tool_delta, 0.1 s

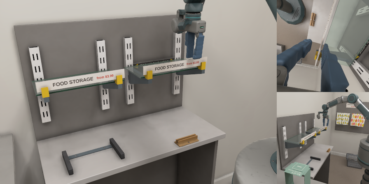R 219 254 1077, -1 100 1, -44 -1 90, 34. Base. Camera 602, -1 36 93, 100 2 0

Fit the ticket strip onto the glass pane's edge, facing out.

R500480453500500500540
